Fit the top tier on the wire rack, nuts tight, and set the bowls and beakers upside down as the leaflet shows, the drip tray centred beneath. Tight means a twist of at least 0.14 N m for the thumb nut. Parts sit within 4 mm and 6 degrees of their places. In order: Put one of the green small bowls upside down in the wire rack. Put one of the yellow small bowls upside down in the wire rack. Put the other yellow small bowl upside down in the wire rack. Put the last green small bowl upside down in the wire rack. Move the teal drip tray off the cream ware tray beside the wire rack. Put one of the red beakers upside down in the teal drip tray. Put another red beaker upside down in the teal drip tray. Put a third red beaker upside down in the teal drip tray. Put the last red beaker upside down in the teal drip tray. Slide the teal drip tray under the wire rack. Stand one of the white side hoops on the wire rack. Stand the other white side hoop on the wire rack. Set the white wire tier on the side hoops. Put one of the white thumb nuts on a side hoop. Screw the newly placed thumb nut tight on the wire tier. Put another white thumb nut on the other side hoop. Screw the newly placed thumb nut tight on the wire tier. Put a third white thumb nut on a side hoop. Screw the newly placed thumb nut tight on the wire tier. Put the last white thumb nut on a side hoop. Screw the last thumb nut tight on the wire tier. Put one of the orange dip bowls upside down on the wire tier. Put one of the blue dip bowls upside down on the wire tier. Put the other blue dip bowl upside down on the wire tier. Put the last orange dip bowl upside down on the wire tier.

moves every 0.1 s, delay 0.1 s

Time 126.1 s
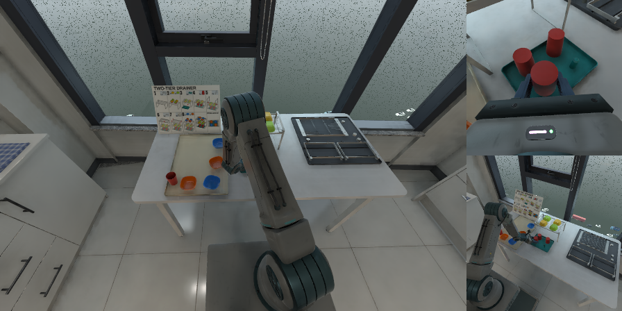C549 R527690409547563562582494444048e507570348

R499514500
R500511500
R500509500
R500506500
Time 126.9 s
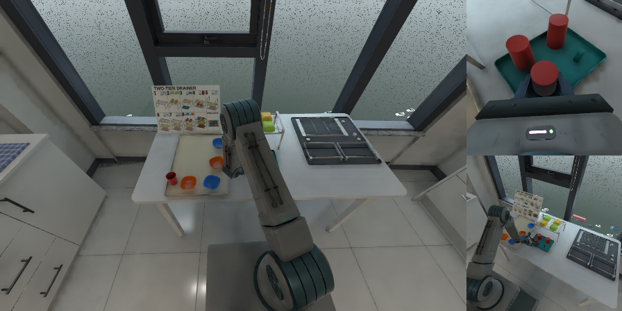C549 R527696409547563562582494444058e506575351

hold
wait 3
R498494497500500500503
R494487493500500501500
R488479486499501504500
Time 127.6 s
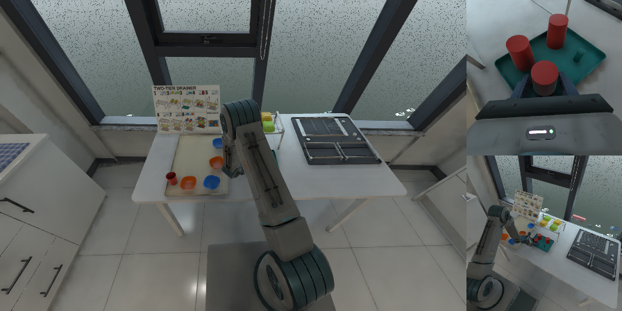C549 R526693407546563562583495444061e506572349

R483475479497502508500
R473477472493504516500
R464483468489507524500
R459488468487511529500
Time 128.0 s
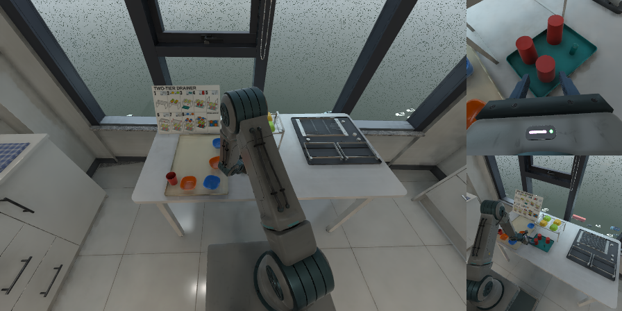C549 R515684396534577554579507439061e510557340

R457490471487514530500
R457492476487517528500
R458493479487519527500
R456493481488522528500
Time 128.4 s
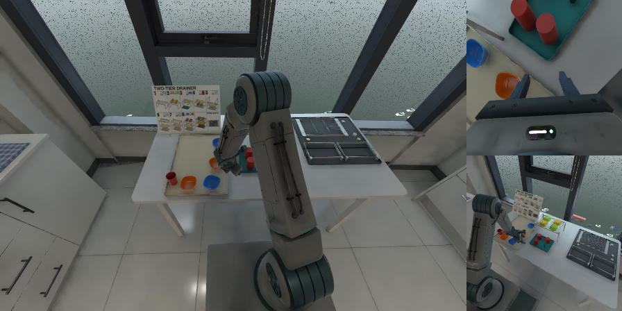C549 R499681387512593535559522422061e519548335

R454493481489525528500
R452493483491527528500
R451493486493529528500
R452493488495528527500
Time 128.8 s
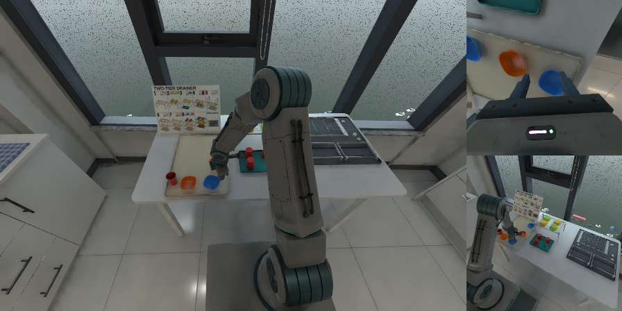C549 R477677378481595523510525404061e523547335

R454495489497525525500
R456495491499522523500
R455495493500521524500
R450495495502521526500
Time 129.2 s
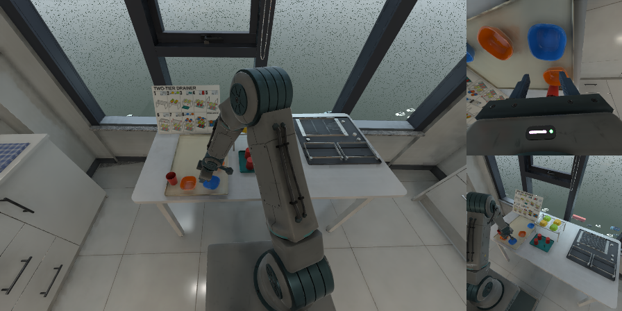C549 R458674374457585531468518407061e507546328

R445495497503521528500
R447498498502518526500
R456502500502513521500
R469505501501507515500
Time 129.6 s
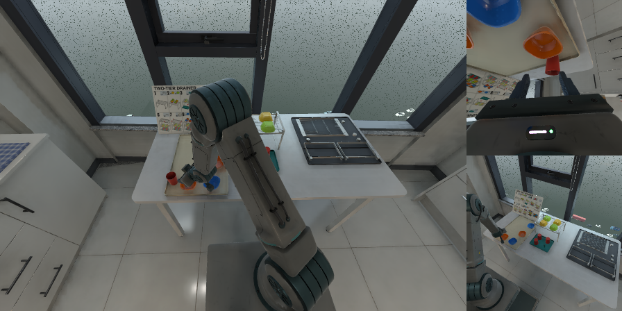C549 R436673374440565547441504420061e491553325

R479506501501503509500
R490504502501502505500
hold
hold
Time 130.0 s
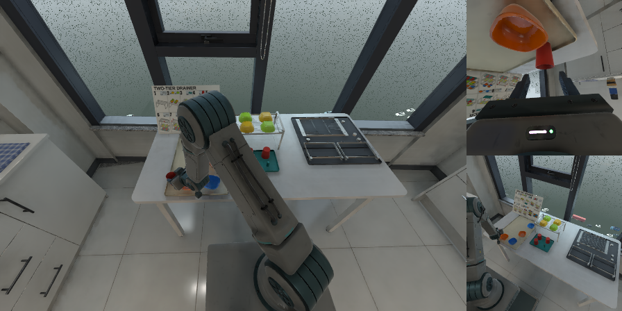C549 R431675375437559550437499422061e487558328

R500500500
hold
hold
R498505501
R495512503
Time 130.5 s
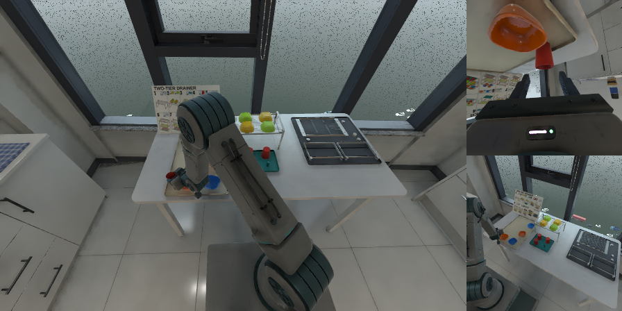C549 R431675375436558550438499422061e487558328

R492518505
R490521507499499500500
R489519508
R489517509500500500500
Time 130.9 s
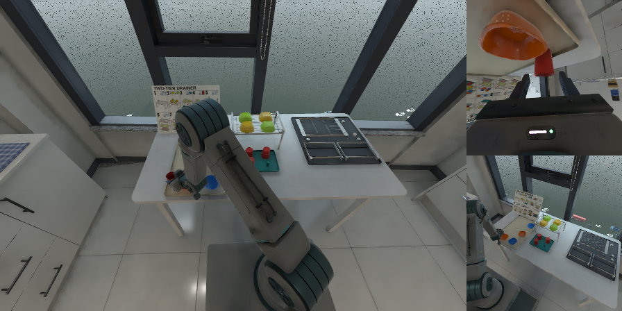C549 R426684378436559549438499421061e483566332

R489514508
R492511506
R496506503
hold
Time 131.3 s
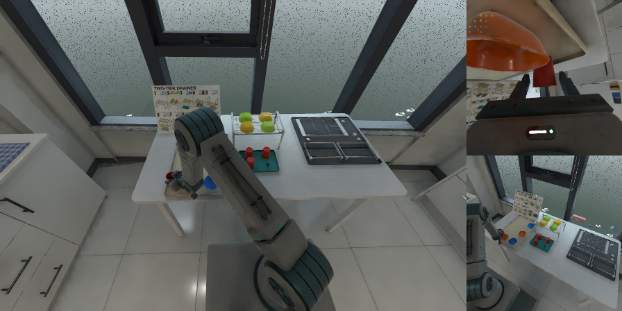C549 R423689380436559550438499421061e481571334

R500500500
hold
R500500500500500500497
R500500500500500500496
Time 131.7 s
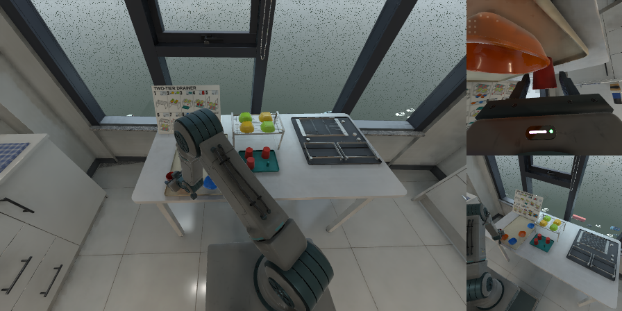C549 R423689380436559550438499421058e481571334

R500500500500500500497
hold
R500500500500500500497
hold
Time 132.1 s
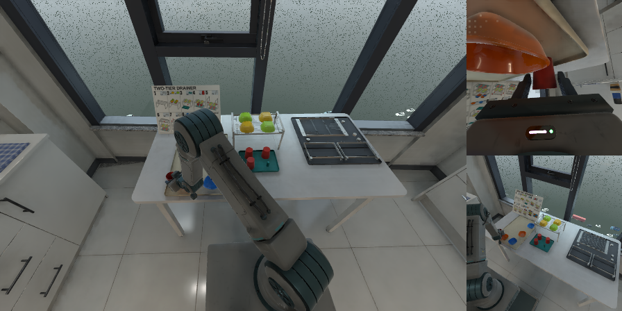C549 R422689381436559550438499421052e481572334

R500500500500500500497
hold
R501499500500500500497
hold
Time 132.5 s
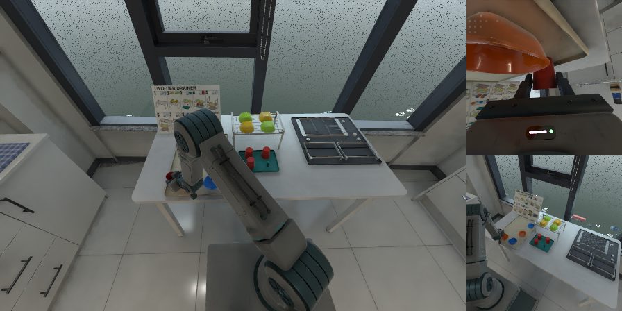C549 R423689381436559550438499421047e481572334

R500500500500500500497
hold
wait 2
R500493500
R501484500500501501500
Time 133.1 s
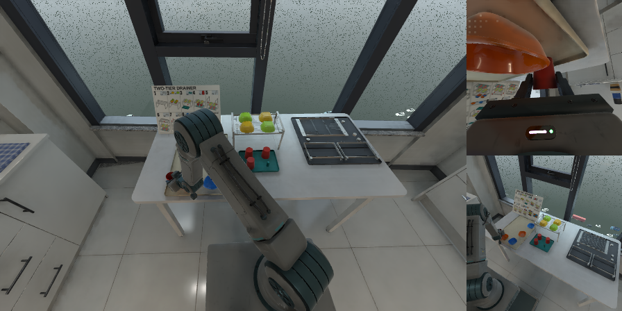C549 R423687380436559550438499421047e481571333

R505472501497503505500
R511465501493507509500
R526463503488513516500e536474505
R538466503484517523500e546478512
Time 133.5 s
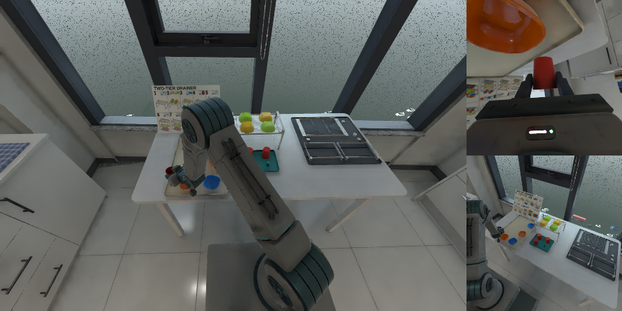C549 R430673381433554552430478432047e491560334

R545475503480518527500e552487519
R547484501478518528500
R545492499477518527500
R543496499476517527500
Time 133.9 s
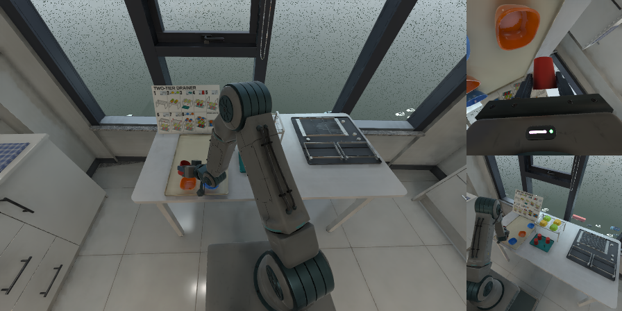C549 R447667381429544554432438461047e513557341

R541499499475516527500
R541500499475516526500
R539502498474516525500
R538504498474515525500e550514511
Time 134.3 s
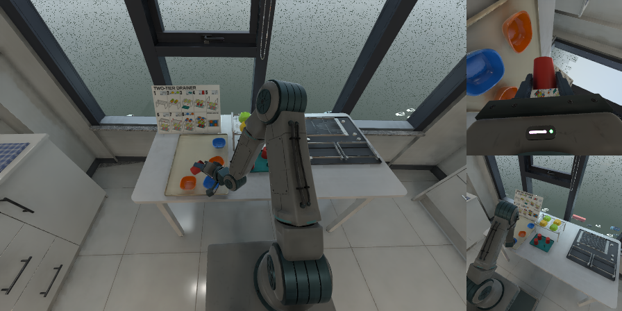C549 R466667380427537557462408511047e535562349

R537505499473515524500
R537506498473515524500
R537507498472515524500
R537509498472515524500
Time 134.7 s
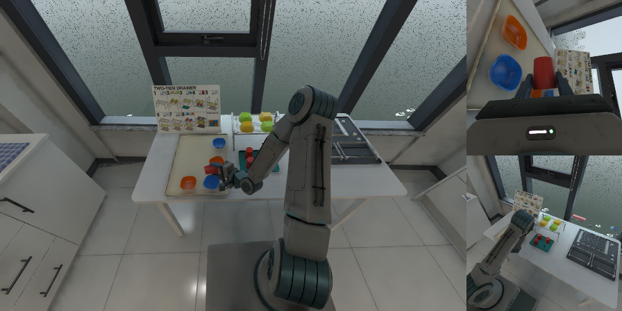C549 R480669379427535559496412548047e557568350

R537510499472515523500
R536511498472515523500e551519489
R537513498472516523500e549520486
R537515498472516522500
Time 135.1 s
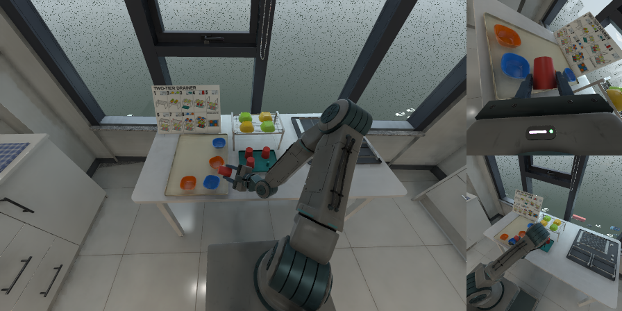C549 R497675378429535561541450576047e580577345

R538518499473515522500
R536521500475514521500
R530523500479512517500
R522523500484510513500e524526488
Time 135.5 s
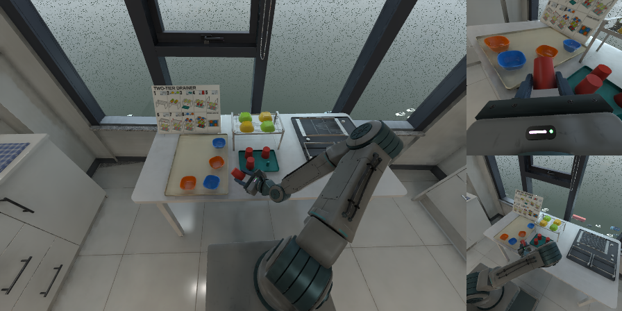C549 R509682378431537562563488577047e599588336

R512520500490507508500
R505516500495503504500
R502512500498501501500
R502509499498500499500
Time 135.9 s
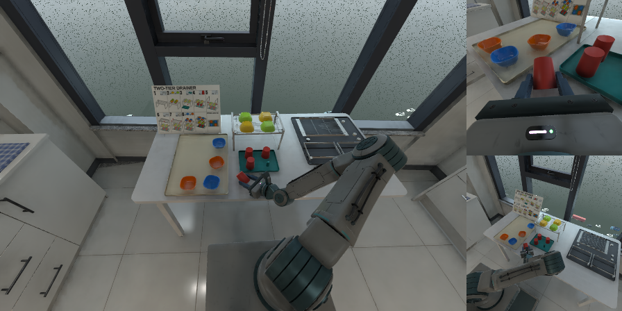C549 R513690378432538563568501573047e603596335

R503506496496500496500
R506505494494500494500
R508506492493500492496
R508508492492500491508
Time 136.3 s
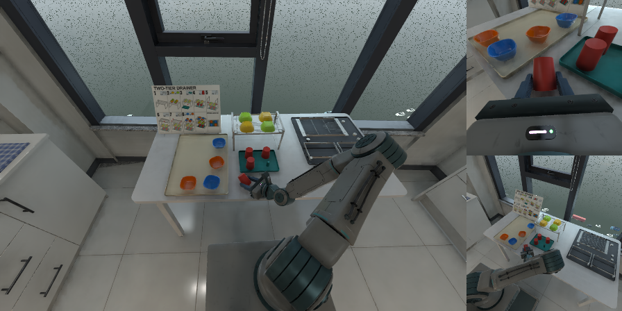C549 R515692376435547560568501573047e601590336

R508508492491500491500
R508509492491500491500
R506508494493500492500
R504506496495500494500
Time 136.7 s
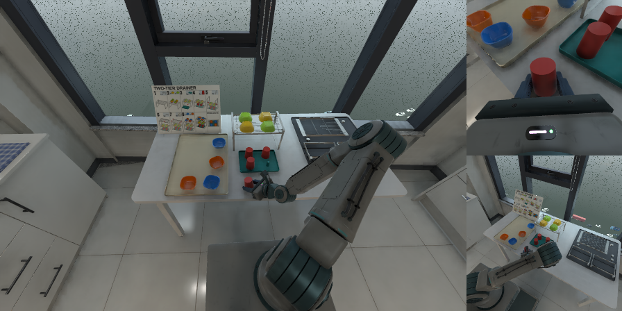C549 R519695373442562553568501573047e594582338

R502503498497500496500
hold
hold
R500494500
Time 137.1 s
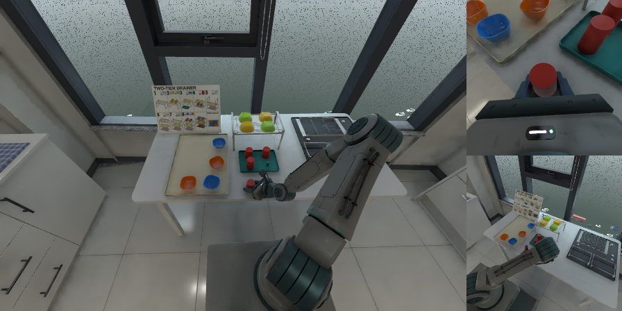C549 R519696373444564552568501573047e592580339

R502487502500501500500
R511482512504505499500e496482493
R522481525509510497500
R530481538511516498500
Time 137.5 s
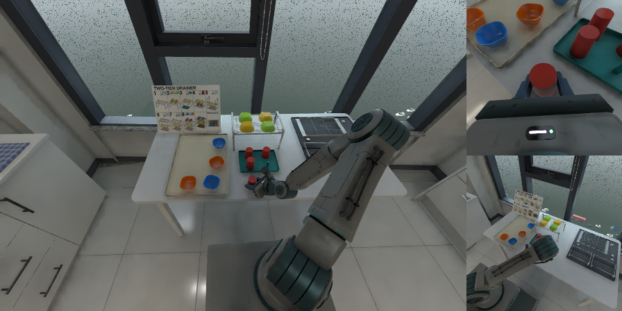C549 R524689378449562560574495568047e591574336

R536481546511522500500
R538483550506526502500
R537486550500527504500e487491503
R532491545496525505500
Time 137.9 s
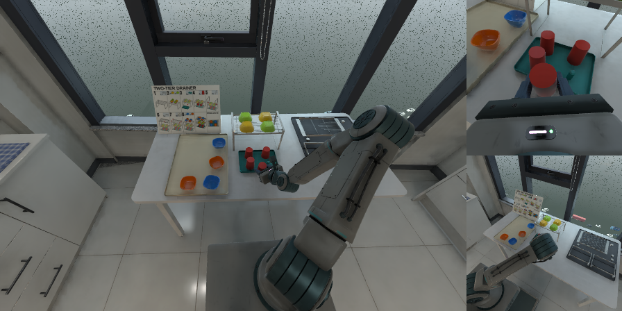C549 R539683398473556578592492538047e588570335

R527496537494521504500
R519500526494515503500
R512502516495510502500
R506502508
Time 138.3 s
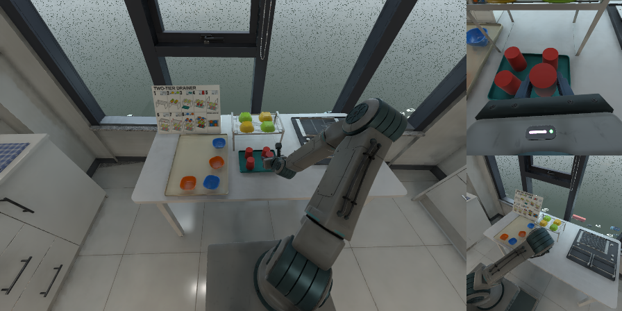C549 R548682411489561578599499514047e584568337

R502501503499502500500
R501501500
hold
hold
hold
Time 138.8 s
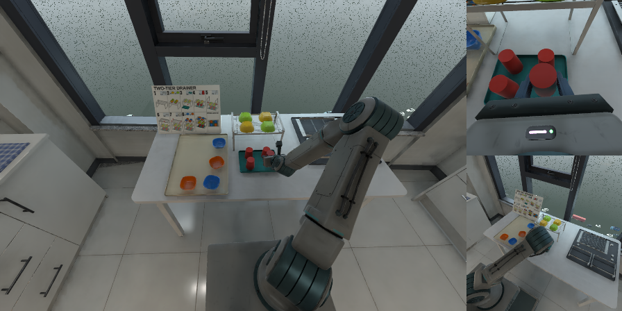C549 R549682411490562578599499514047e583568338

R499506500499500501500
R499513500498500501500
R500518500
R500520500
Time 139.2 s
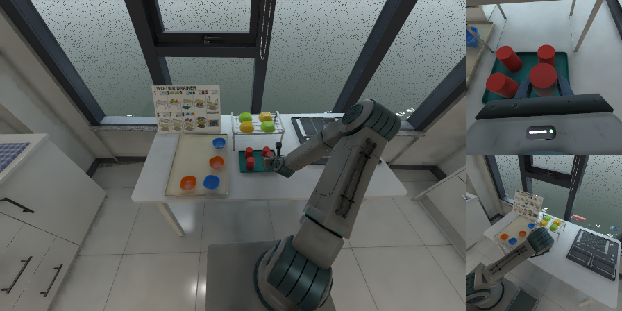C549 R549687411489563577599500514047e584572340

R500518499
R500514500
R500511500
R500509500e500507504
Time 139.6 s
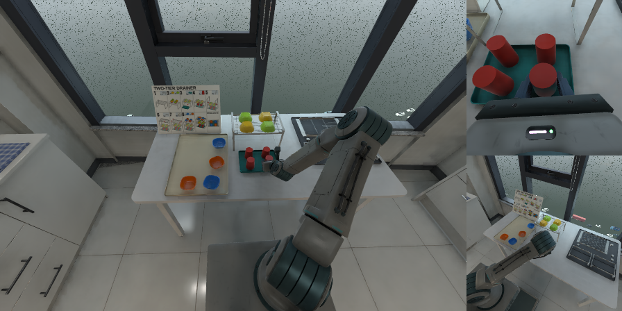C549 R549694411489563577599500514047e586578342

R500505500e498503503
hold
hold
R500501499500500500511
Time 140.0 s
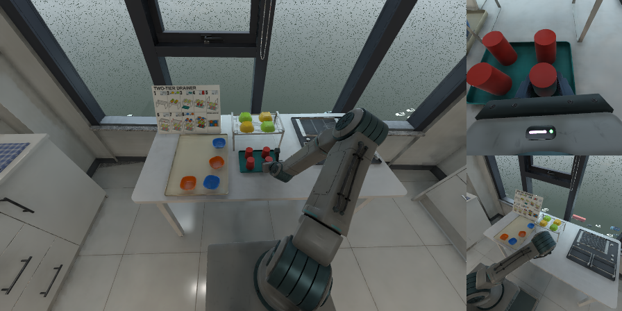C549 R549695411489563577599500514049e585579343

hold
R500500500
hold
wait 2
R501492495
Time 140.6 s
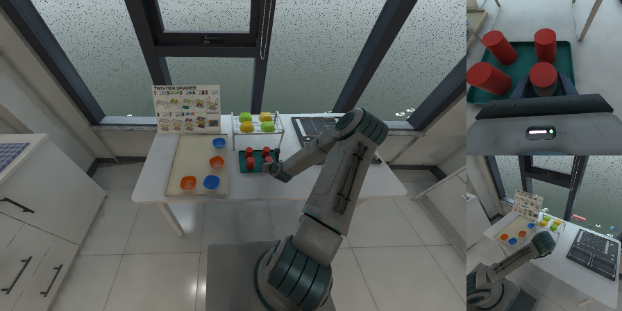C549 R549695411489563577599500514058e585579343

R501485491
R502481489
R502483489
R501489493
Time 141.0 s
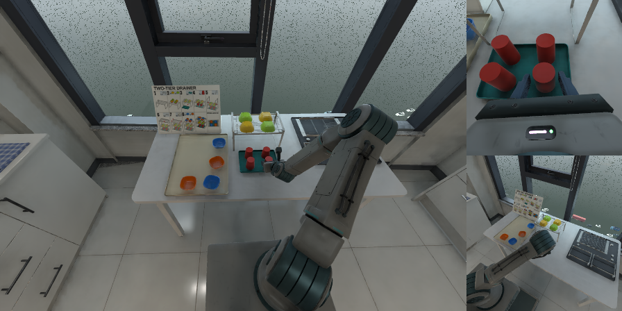C549 R549688407489563577599500513058e586572339

R500496498
hold
hold
R500496493501500499533
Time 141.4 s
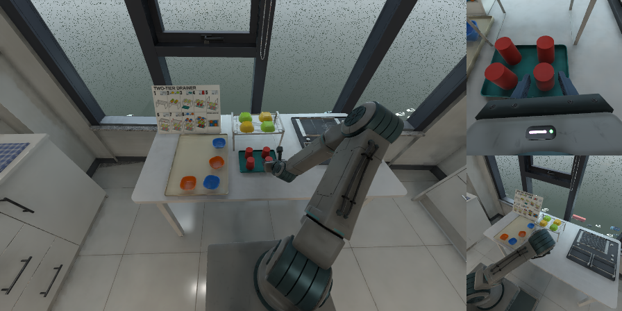C549 R549687406490563577599500514060e586571338

R500492485502501498500
R497496473503502498500e497495499
R492504465503504498500
R481515468501505500500
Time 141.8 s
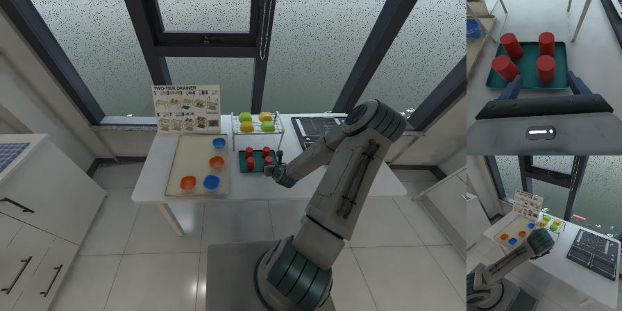C549 R548686396493560579599497510091e585570338

R474522479499505502500
R475520492498504503500
R482514500498503502500
R491507502
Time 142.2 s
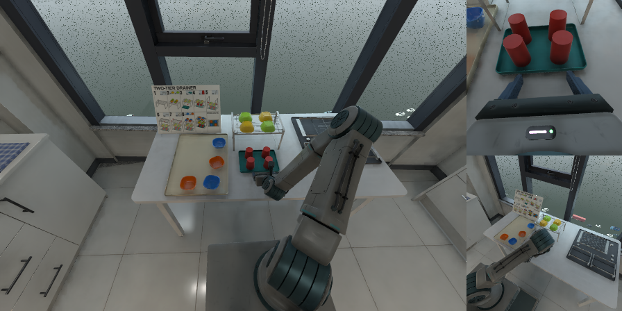C549 R538694391497562578600500504091e581579346

R496503501
hold
hold
hold
R500501504500500501500
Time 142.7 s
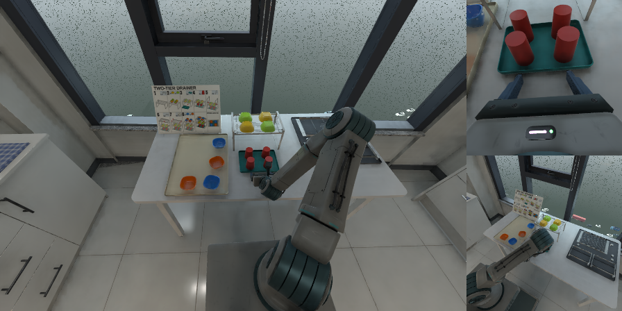C549 R537694391497562578600500504091e580580347

R500503508
R500504511500501500500
R499502513
R499501514
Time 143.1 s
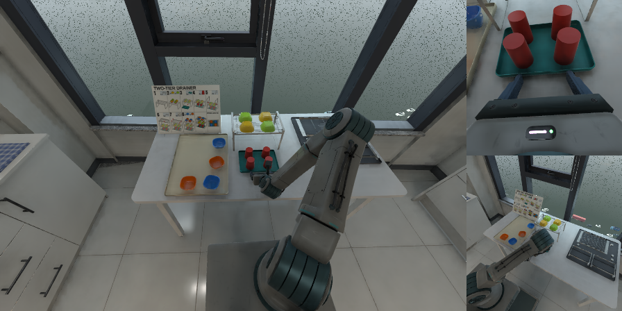C549 R537695395497562579600501503091e580581348

R500500514
R500500517
R499500521e494500503
R499500525e493500504
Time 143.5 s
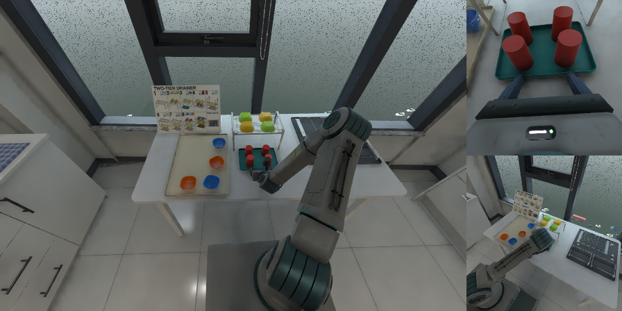C549 R537696401497562579600501503091e578581349

R499500527e493501504
R500500528e493502504
R499500527e493503504
R499500527e492504505
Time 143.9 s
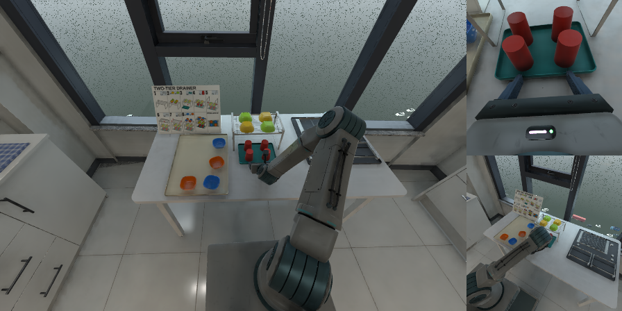C549 R537696414497562578600500503091e575582350

R499500527e493504505
R500500528e493505505
R499500527e493506505
R499500524e493505505
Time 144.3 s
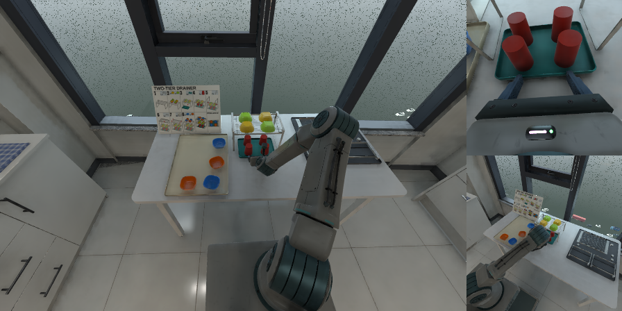C549 R536696426497562578600500503091e572583353

R499500520e495505504
R500500515e496504503
R499500510e496503503
R500500506e498502502
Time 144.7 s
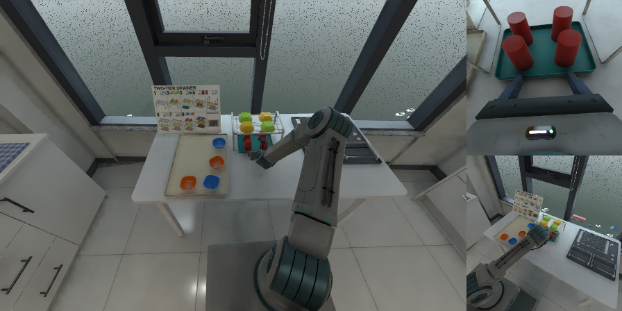C549 R536696433497562578600500503091e570585354

R500500503e499502501
Re500501500
hold
hold
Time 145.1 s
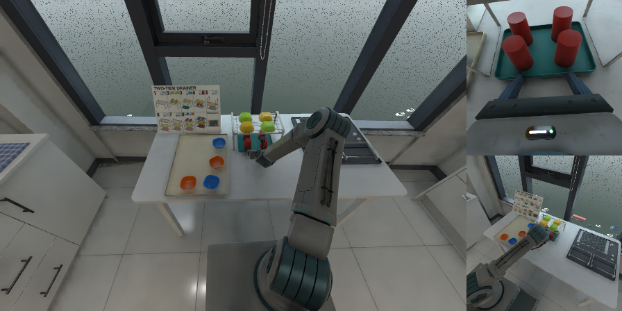C549 R536696434497562578600500503091e570585354

R500500504
R500501508
R499501510
R499501510500500500500
R499501510
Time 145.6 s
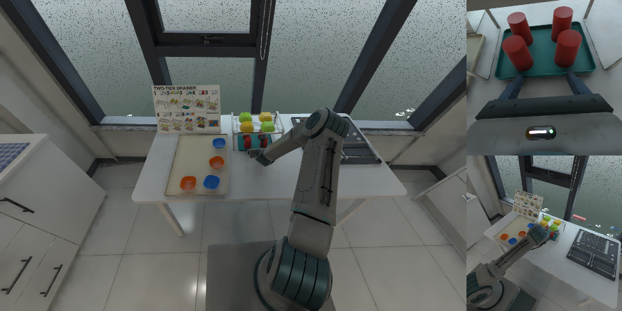C549 R536696437497562579600500503091e569586355

R500501508
R500501505
hold
R500501501
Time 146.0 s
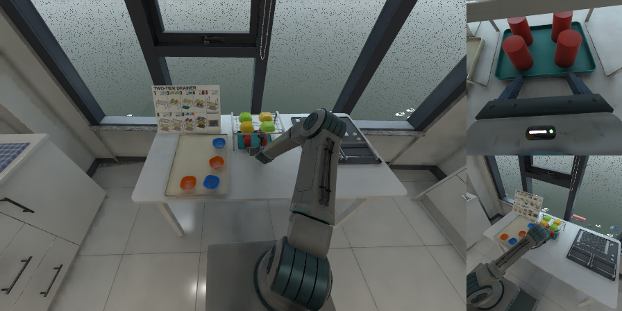C549 R536696440497562579600500503091e568587355

hold
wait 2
R500497494
R501493486
R503486477497497497500
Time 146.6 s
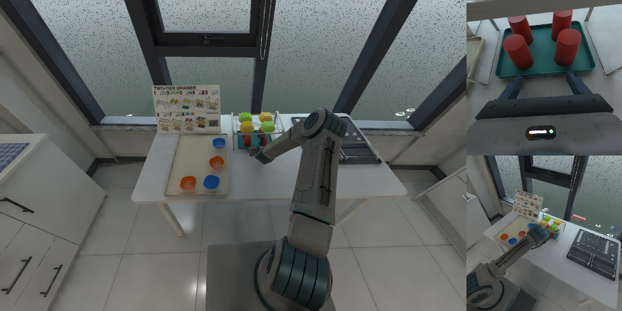C549 R536694436497562578600500504091e569585354

R506481469492493493500e491460486
R510478462485487488500
R513477457479481483500
R516478457477476480500
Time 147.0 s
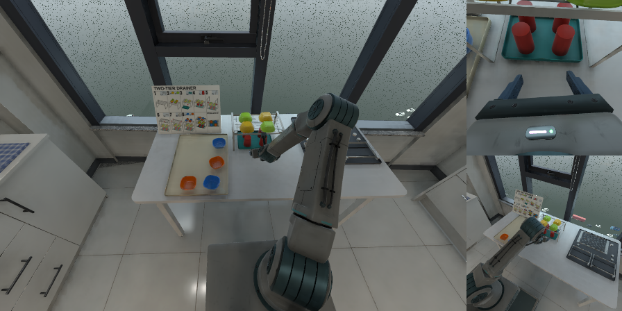C549 R540686422496576565597486522091e562565346

R516480459478474479500
R516482461480473478500
R516483463481472477500
R517485463482472476500
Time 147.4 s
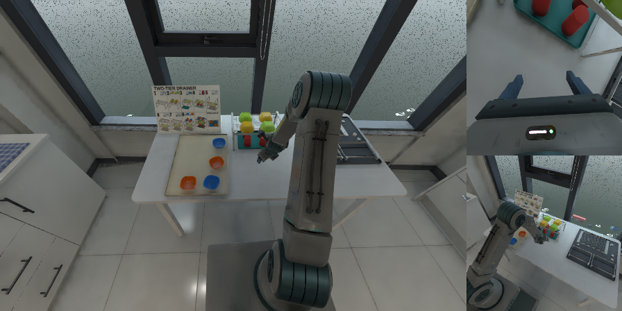C549 R547678405503592539573471562091e542549338

R518486463482473475500
R519486462482474475500e449492485
R520486460482474474500e451495484
R522486457481475474500
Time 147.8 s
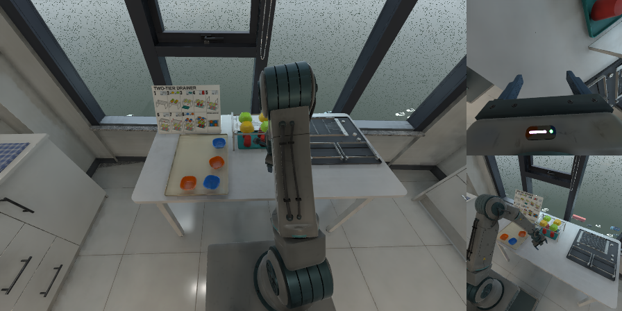C549 R554673389525595520532472591091e522545332

R521485455481477475500
R520485456482481478500
R518485460485486482500
R513488469489491488500
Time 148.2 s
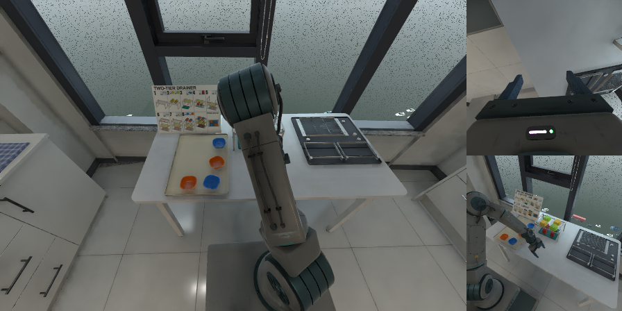C549 R562667370548587508499492600091e505545325

R508492479493495493500
R505496490496498496500
hold
hold
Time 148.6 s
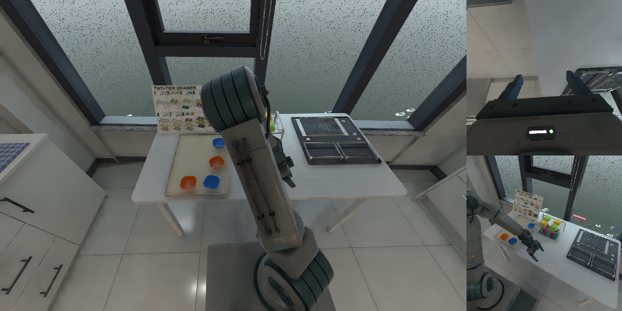C549 R565665365554584505494499600091e501544323

hold
R499500500 B500500499
B500500494
B500500485
B500500474
